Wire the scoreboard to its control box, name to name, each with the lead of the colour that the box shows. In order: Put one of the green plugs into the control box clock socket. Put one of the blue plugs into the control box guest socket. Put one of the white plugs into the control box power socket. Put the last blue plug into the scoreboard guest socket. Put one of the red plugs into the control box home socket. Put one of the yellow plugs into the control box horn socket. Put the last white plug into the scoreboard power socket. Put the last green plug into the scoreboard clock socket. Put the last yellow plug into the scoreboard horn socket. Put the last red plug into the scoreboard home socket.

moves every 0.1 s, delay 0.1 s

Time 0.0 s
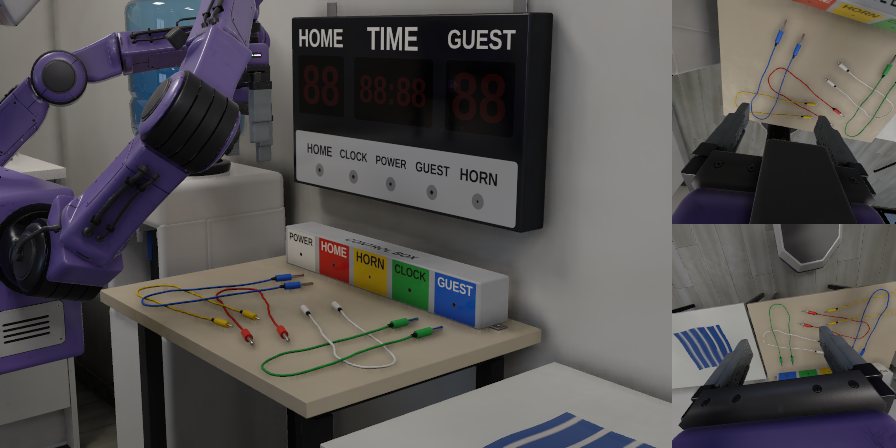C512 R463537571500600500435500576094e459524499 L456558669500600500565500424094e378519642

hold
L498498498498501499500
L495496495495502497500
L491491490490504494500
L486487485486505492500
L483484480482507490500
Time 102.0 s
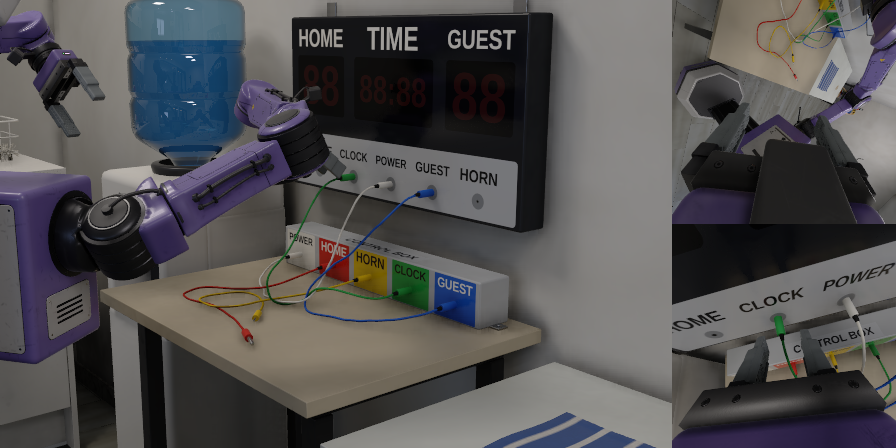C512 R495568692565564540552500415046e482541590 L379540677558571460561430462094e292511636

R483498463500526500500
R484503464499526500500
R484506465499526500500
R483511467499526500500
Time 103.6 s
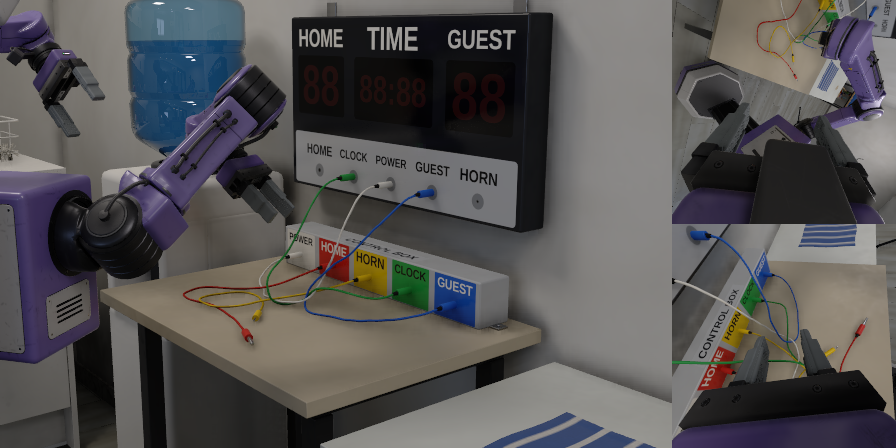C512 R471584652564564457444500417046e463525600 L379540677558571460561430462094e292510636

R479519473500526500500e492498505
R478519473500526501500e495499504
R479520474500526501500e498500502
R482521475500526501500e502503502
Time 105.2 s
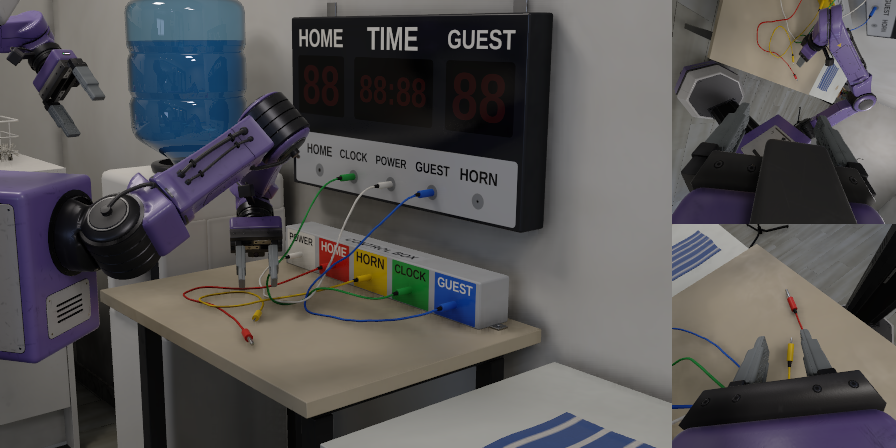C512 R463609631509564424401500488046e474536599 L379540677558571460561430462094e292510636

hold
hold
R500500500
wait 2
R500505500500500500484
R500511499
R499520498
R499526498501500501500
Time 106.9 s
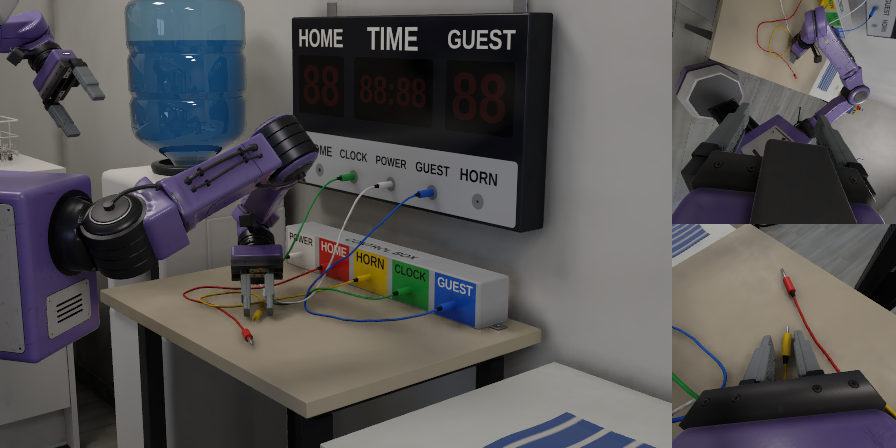C512 R463622631508564424401500489030e477545602 L379540677558571460561430462094e292510636

hold
R499500500500500500470
hold
hold
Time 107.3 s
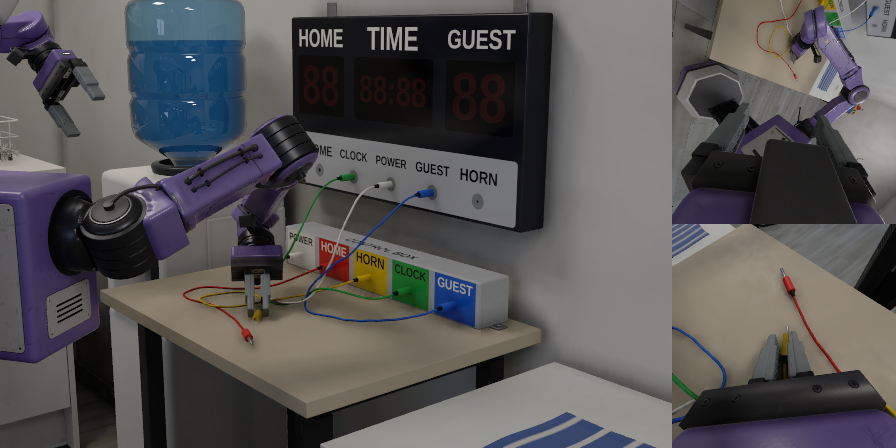C512 R463622631508564424401500489011e477545602 L379540677558571460561430462094e292510636

hold
hold
hold
R501496500500497500500
R501491499500494500500
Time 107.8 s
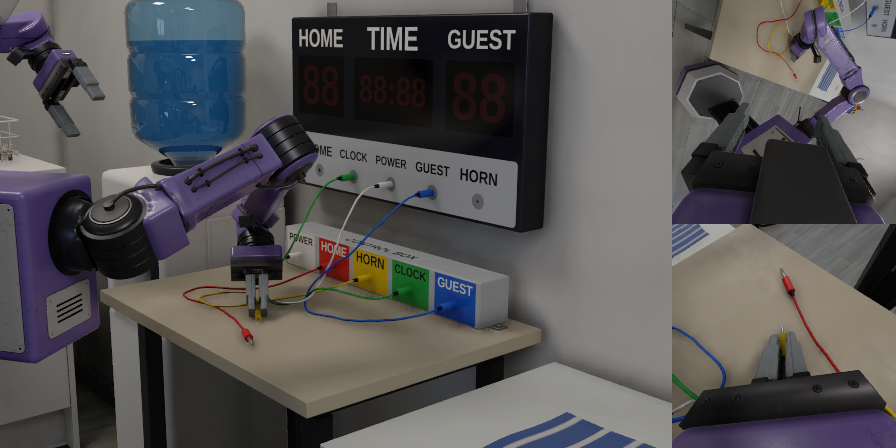C512 R463622631509564424401500488011e477545602 L379540677558571460561430462094e292510636

R501482500500488500500
R501475500500484500500
R503472501500479500500
R505474502500477500500
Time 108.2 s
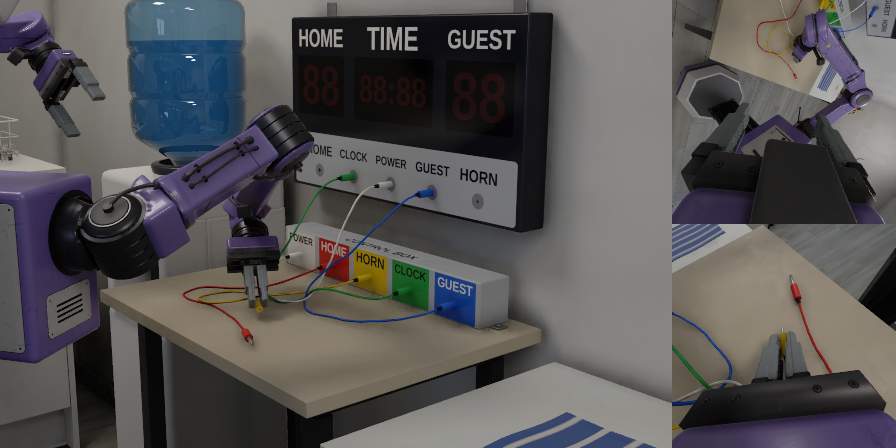C512 R463617631518565426403499476011e475541601 L379540677558571460561430462094e292510636

R507478503499475499500
R508483504499475499500
R509486504500475499500
R509488505500475500500
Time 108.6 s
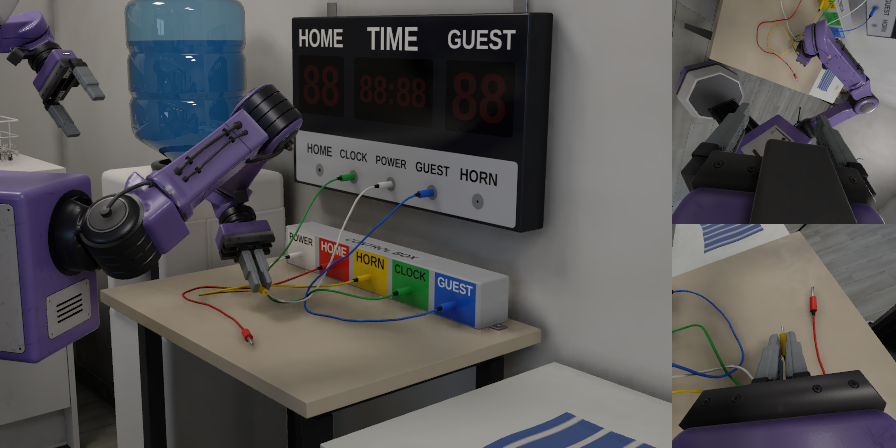C512 R465610631537564433413500452011e471534600 L379540677558571460561430462094e292510636

R509488505500475500500
R508489506500475500500
R508489506500475500500
R508489506500475500500
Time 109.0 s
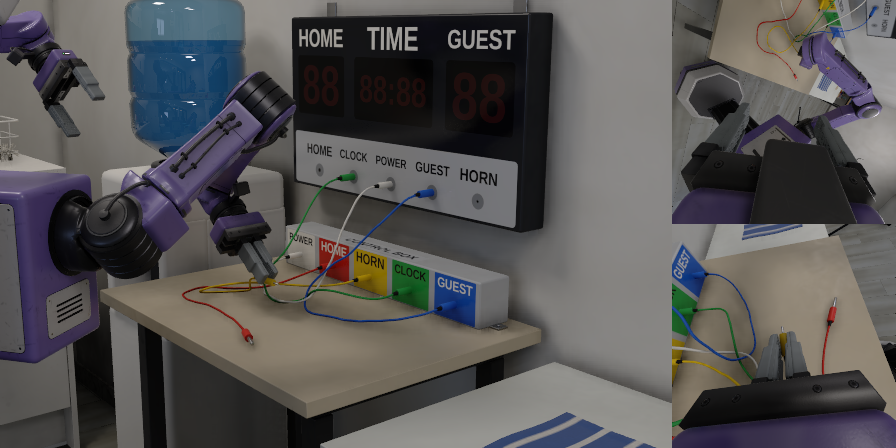C512 R468606633555565447431500427011e468527597 L379540677558571460561430462094e292510636

R508488506500475500500
R508488506500475500500
R508488505500475500500
R509486503500475499500
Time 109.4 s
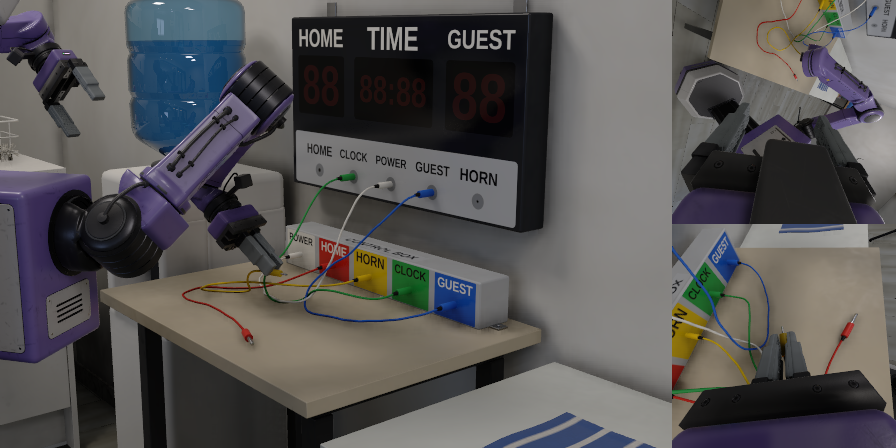C512 R471603635567565464453500411011e468523592 L379540677558571460560430462094e292510636

R513482496500475499500
R518477489500475500500
R526473481500475500500
R533471476499475500500e525509421
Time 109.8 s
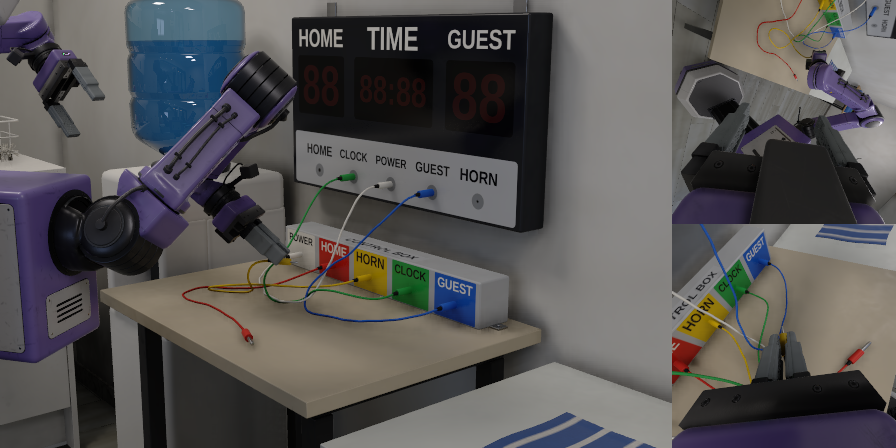C512 R475597634574565482476500403011e470521583 L379540677558571460560430462094e292510636

R534474478499478499500e546547424
R533479483499481499500e558585435
R531484487500484499500e556612449
R532485489500486499500e542622460
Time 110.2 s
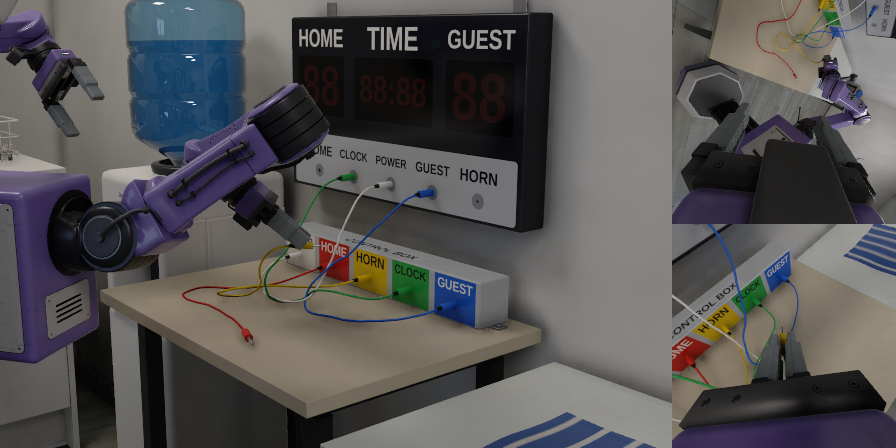C512 R487588627576564502504499400011e487540555 L379540677558571460560430462094e292510636

R532486488501486500500e523622469
R534485486500486500500e506606471 Le500500500
R539484484500484500500e493591469
R547481481499482500500e484577468
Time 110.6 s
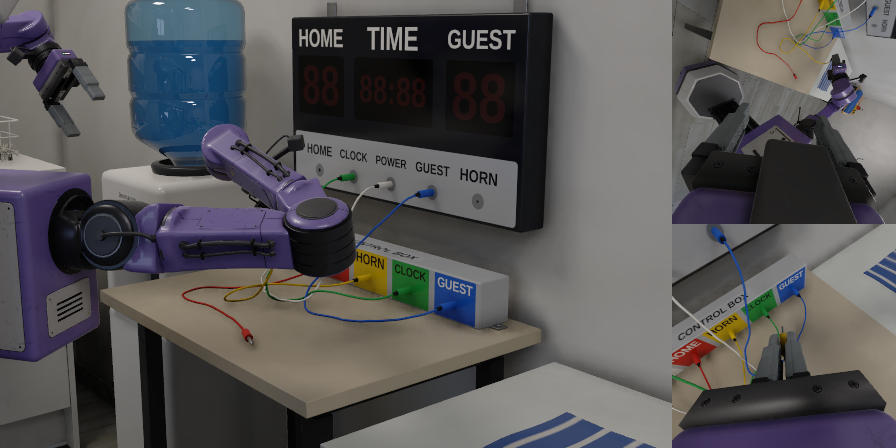C512 R497583625574565516522500402011e493575545 L379540677558571460561430462094e292510636

R554477479500480499500e479564467
R556476479500478499500e478550471
R556478484500478499500e482532476
R558480491500480499500e488515482
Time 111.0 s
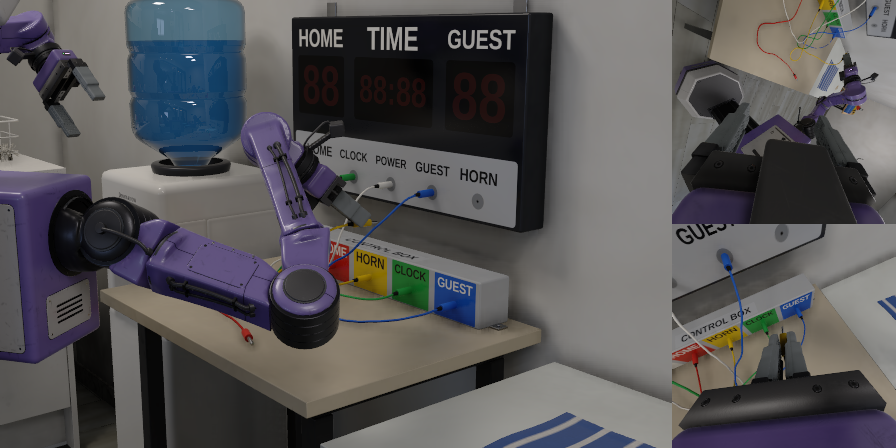C512 R514576619569565533544499410011e487592536 L379540677558571460560430462094e292511636

R560485501501484499500e495502490
R564489510501488499500e502491497
R565493517501491500500e508483506
R565495521501492500500e511478511
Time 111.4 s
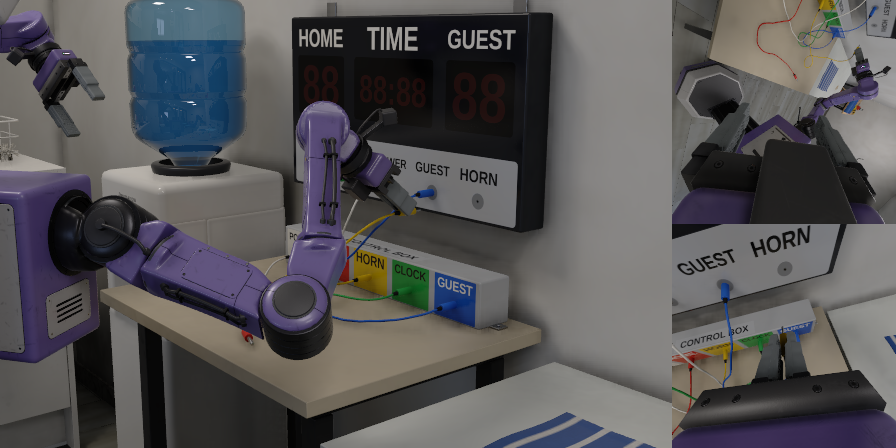C512 R533572621563565543557499418011e486591535 L379540677558571460561430462094e292510636

R558497521501494500500e510476509
R548498520501496499500e509476509
R534499516
R521499512500499499500
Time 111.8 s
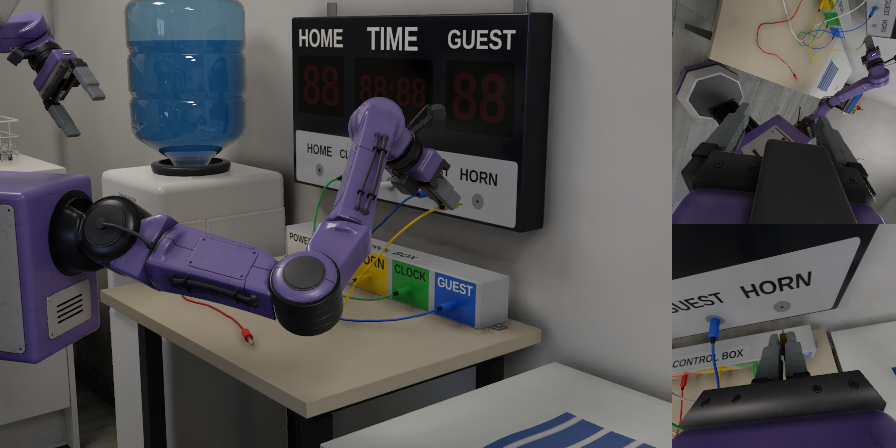C512 R550571627560565547562500421011e489583538 L379540677558571460561430462094e292511636

R511500507
R505500504
hold
hold
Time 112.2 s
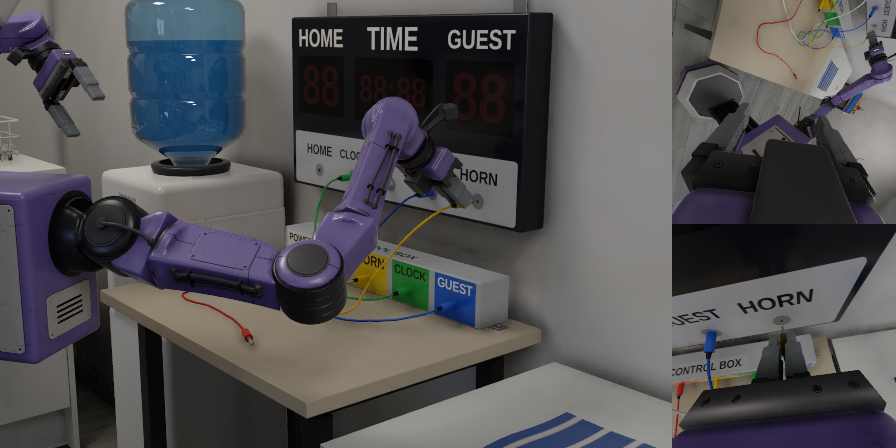C512 R552571629560564547562499422011e490581539 L379540677558571460561430462094e292511636

hold
R503499503
R507499506501500501500
R511499509501500500500
R514500511
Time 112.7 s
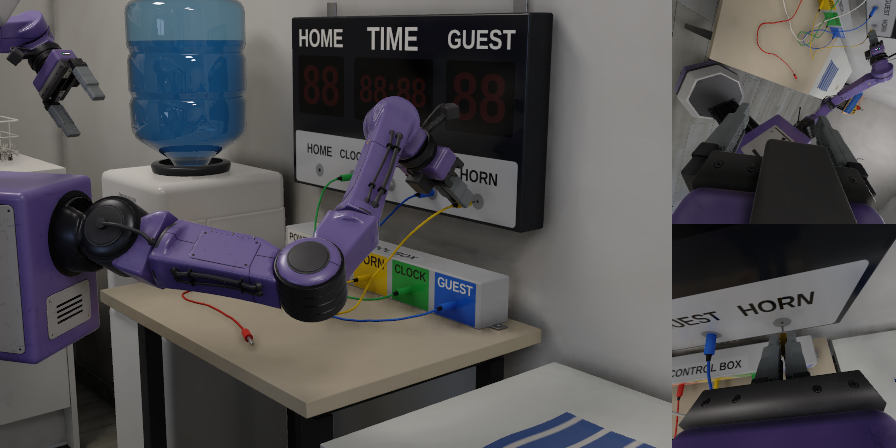C512 R553571630560565547562500422011e490580539 L379540677558571460561430462094e292511636

R515501512502500498500
R515502512503499497500
R512502510
hold
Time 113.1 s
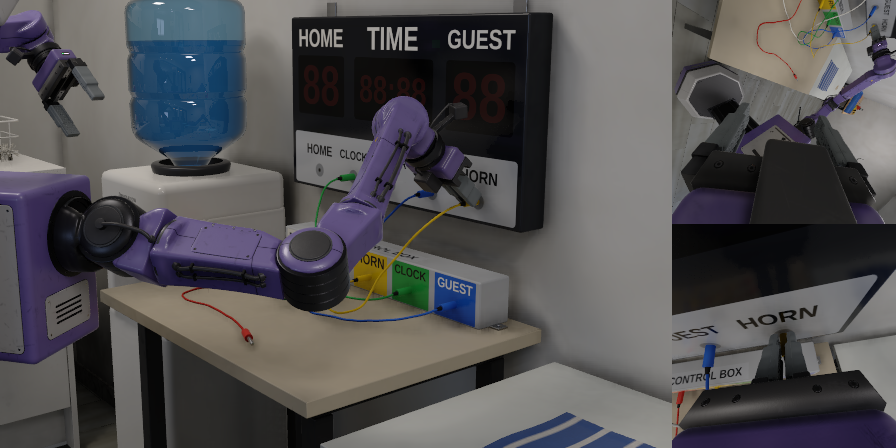C512 R557571633560564548562501422011e491577541 L378539676558571460560430462094e292511636

R509502508
hold
hold
hold
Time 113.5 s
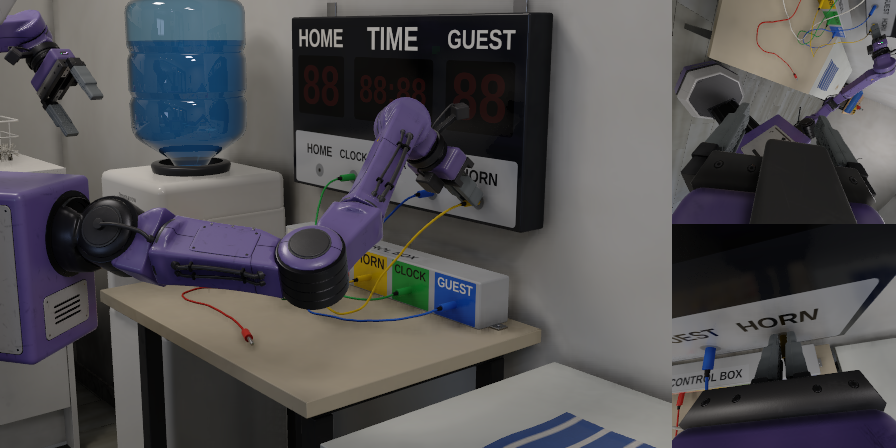C512 R557571633560563549562501422011e491577541 L378539676558571460560430462094e292511636

R502501503500500499500
R499500501499500501500
R498500500
R498500500499500501500
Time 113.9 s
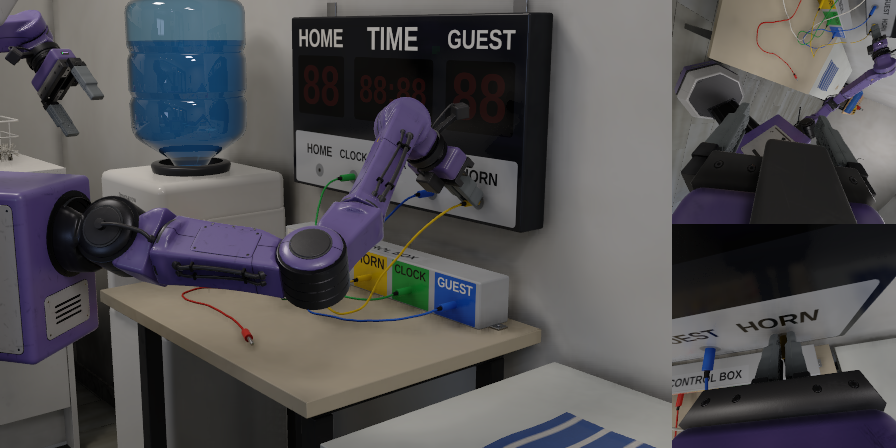C512 R558571633560563548562500422011e491577542 L379539677558571460560430462094e292511636

hold
hold
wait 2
R498500501500499501519
hold
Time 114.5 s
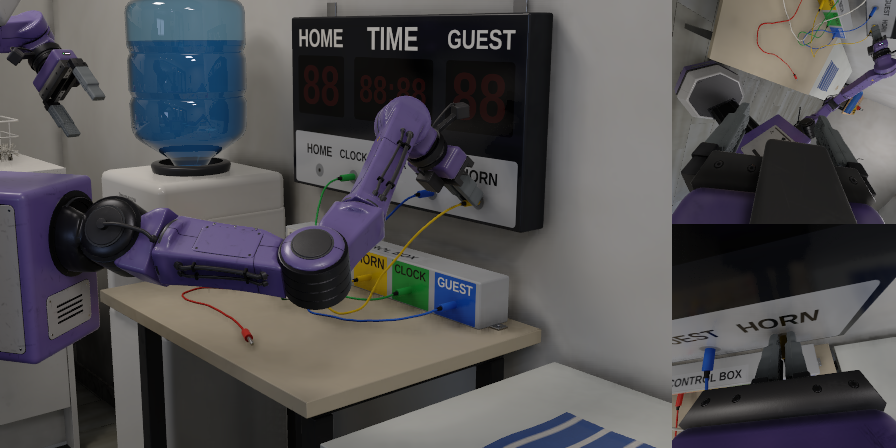C512 R558571633560564548562500421011e492577542 L379540677558571460561430462094e292511636

hold
hold
hold
hold
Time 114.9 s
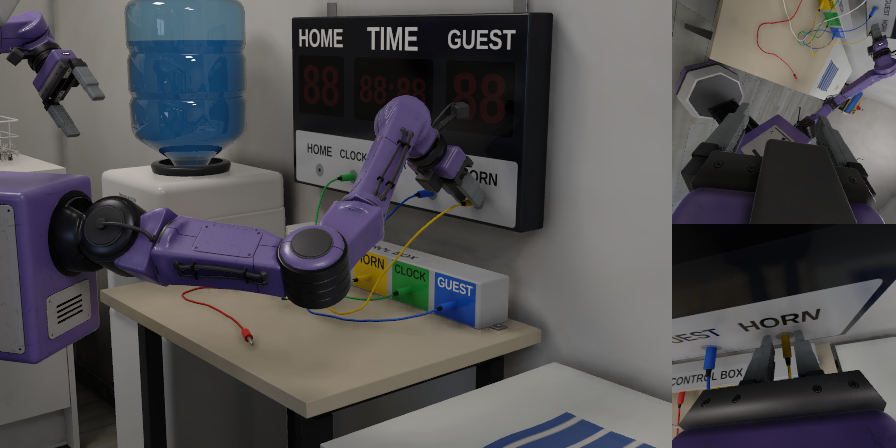C512 R557571633559565548562501422030e492577542 L379540677558571460561430462094e292511636

hold
R494497495500502500516
R488494490500504500500
R477490483500508500500
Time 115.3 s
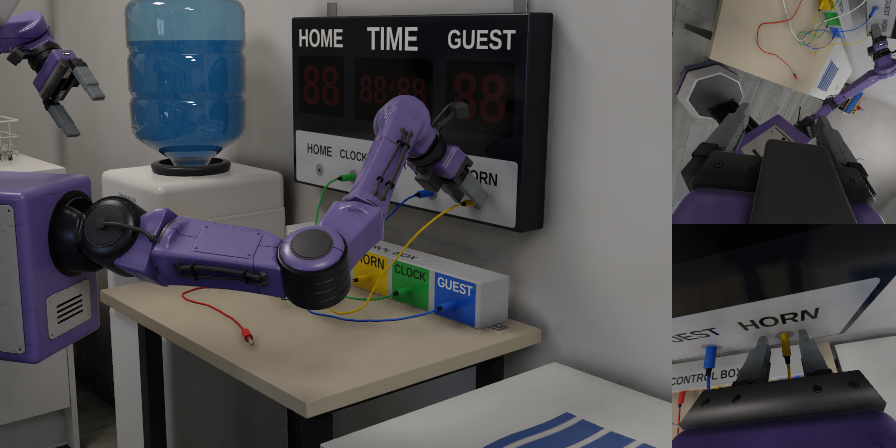C512 R556571633560565548562501421046e491577541 L379540677558571460561430462094e292511636

R468489479500511500500
R461494480500516500500
R459500484500520500500
R459508489500523500500
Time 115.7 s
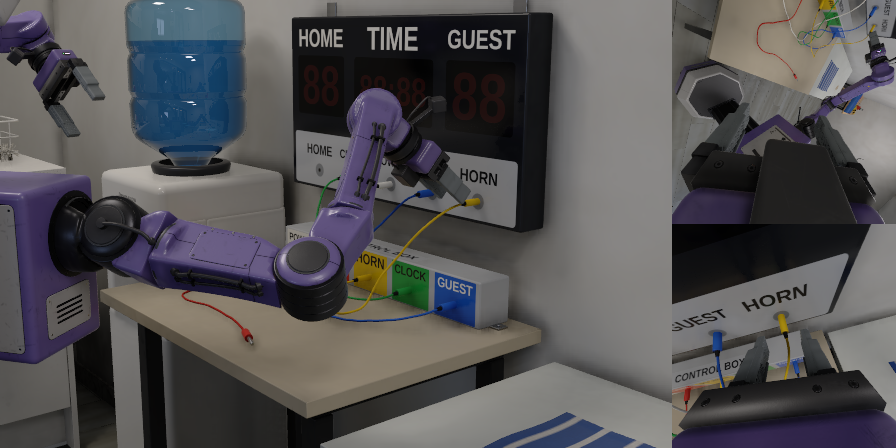C512 R545568626566564538549501413046e490581539 L379540677558571460561430462094e292511636

R460513494500524500500
R460516496500525500500
R460517497500525500500
R460517497500526500500
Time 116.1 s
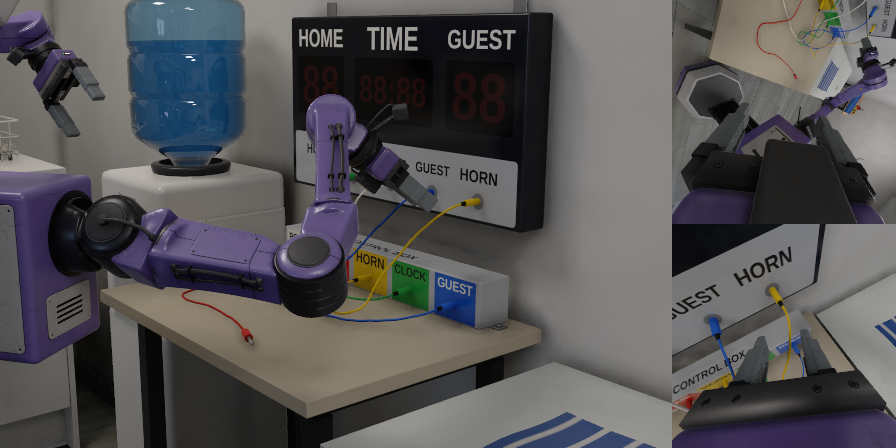C512 R533573624574564520525501403046e491578540 L379540677558571460561430462094e292511636

R461517498500525500500
R468514499500520501500
R477510499500514501500
R484507499500510501500
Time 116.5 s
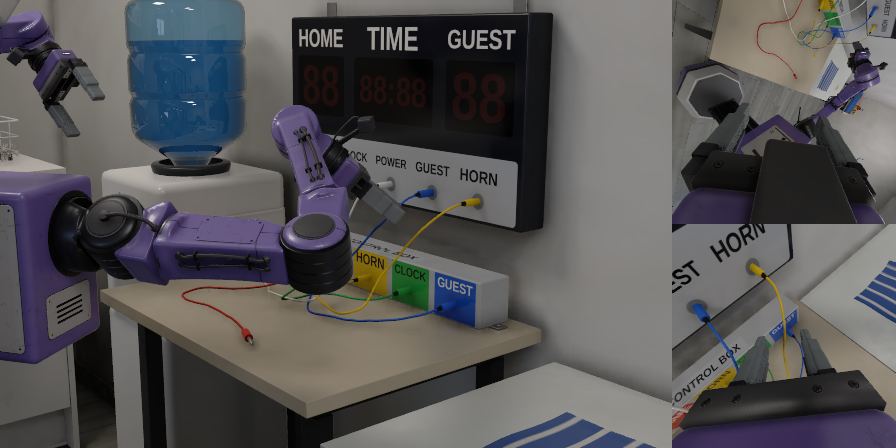C512 R522577623577564502502501400046e493572544 L379540677558571460561430462094e292511636

R488505499499508500500
R489505499500507500500
R488505501500506500500
R488505501500506501500
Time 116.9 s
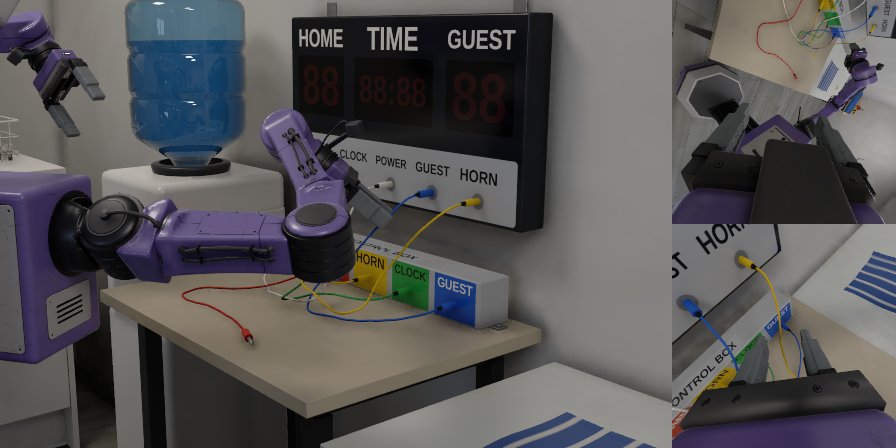C512 R519579623576564496494501400046e493569547 L379540677558571460561430462094e292511636

R486505501500507500500e501483507 Le500499500
R481507499500511500500e498464509
R475509497500516500500e495448511
R468513493500522500500e491436517
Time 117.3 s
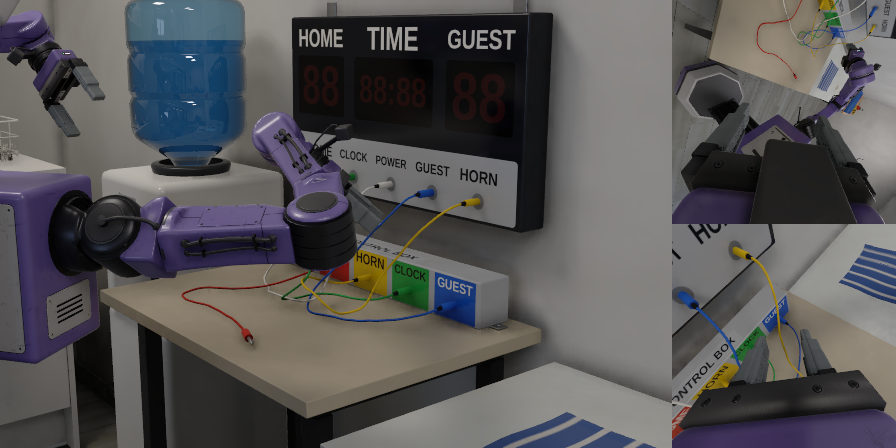C512 R513581624576565490487501401046e493562551 L379540677558571460561430462094e292510636

R465515490500526500500e487434523
R462516491500526500500e484442531
R459517494500526500500e484452537
R458517496500526500500e484462540
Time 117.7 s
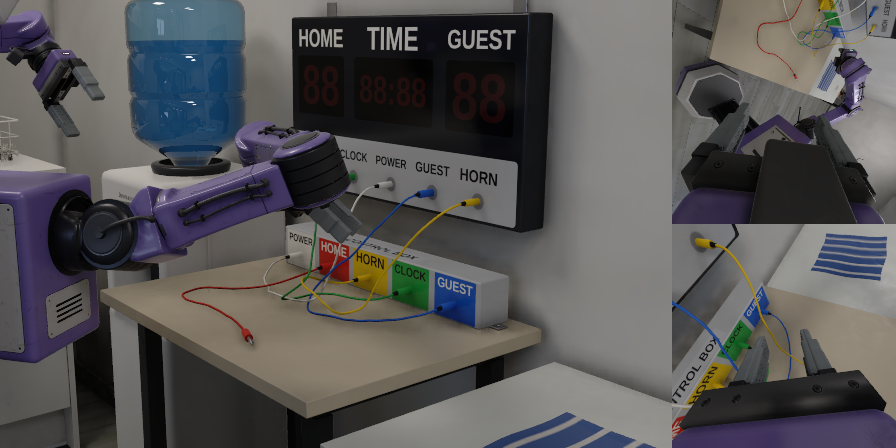C512 R502586621570564470460501408046e489542559 L379540677558571460561430462094e292510636

R456517498500526501500e484470541
R455517496500525501500e485477538
R454518492500525501500e487484533
R453518485500525501500e490490525
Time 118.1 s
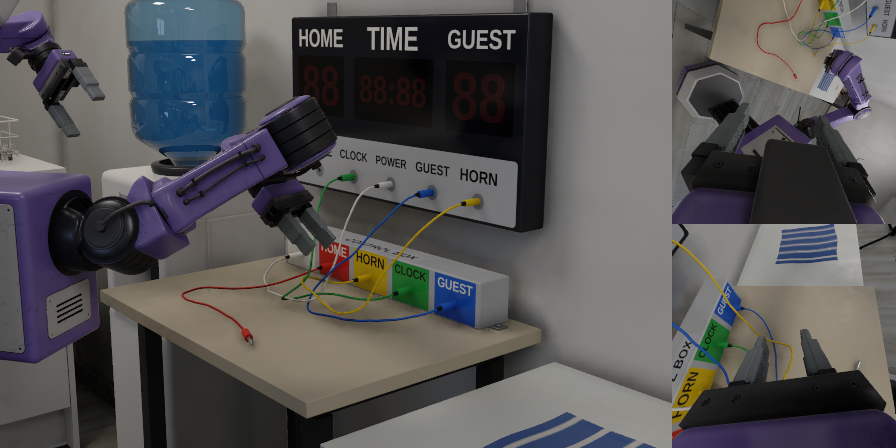C512 R488591620559564451436501423046e484534571 L379540677558571460561430462094e292510636

R452518478500525501500e495496517
R452519473500525501500e500503510
R453521470500525501500e505511506
R457527471500525501500e511521504
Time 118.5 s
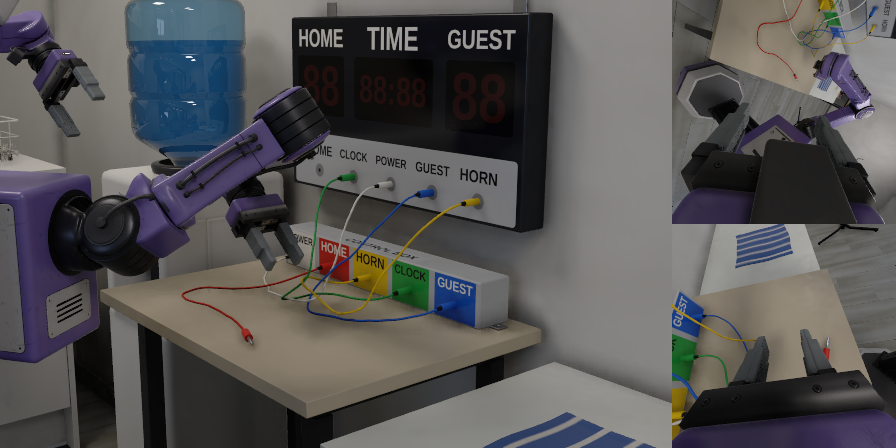C512 R473597612544564437418501443046e483533575 L379540677558571460561430462094e292510636

R462532475500524501500e515529503
R470531481500521501500e515531502
R479527486500516501500e513528501
R487518491501510500500
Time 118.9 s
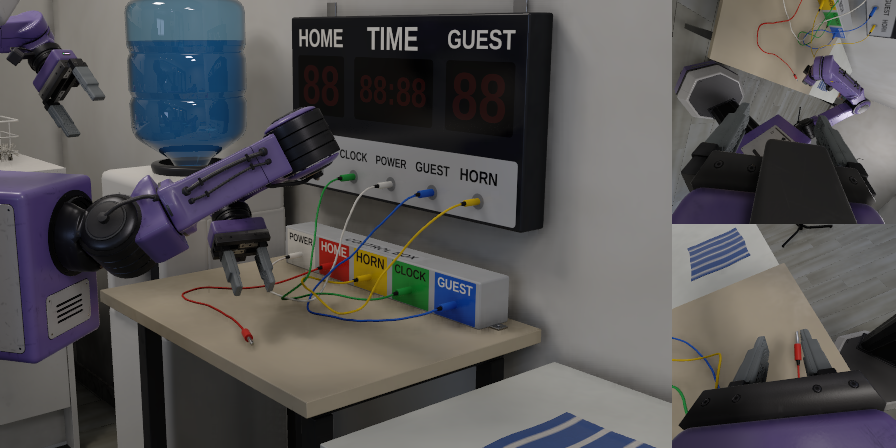C512 R463606605528564429407500463046e487542577 L379540677558571460561430462094e292510636

hold
R497504498501502500500
hold
R500501500
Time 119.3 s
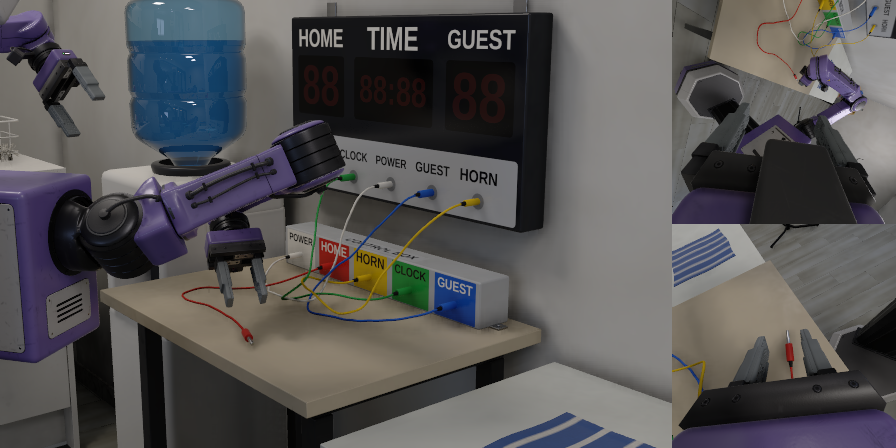C512 R461609604525564428405501467046e488545576 L379540677558571460561430462094e292510636

hold
hold
hold
R500505500500501500484
R500511500e501505503
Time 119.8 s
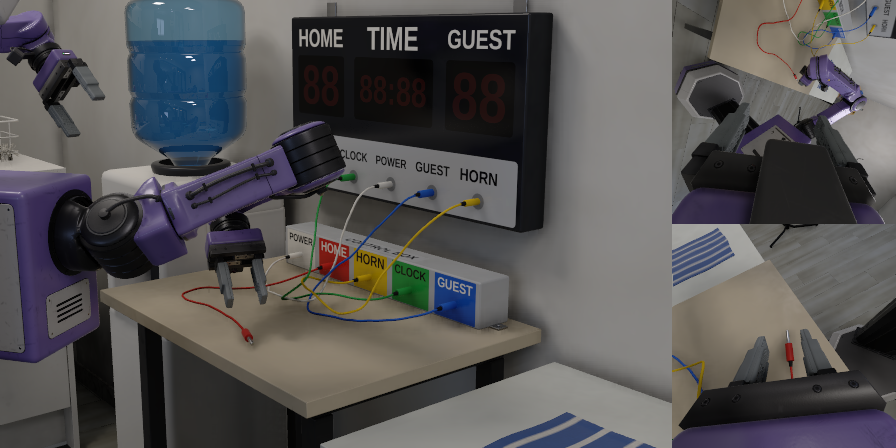C512 R461609604525565428405501468032e488545576 L379540677558571460561430462094e292510636

R500520499499502501500e502509505
R500526499499502501500e502511507
R500529499e502512508
R500527500500502500500e502512508
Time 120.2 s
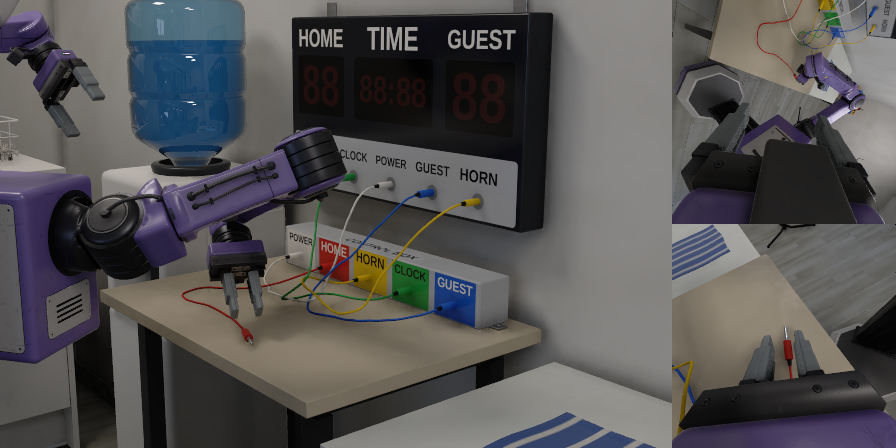C512 R461616604523564427405500469030e489548578 L379540677558571460561430462094e292511636

R499521500
R499515500
R499509500
hold
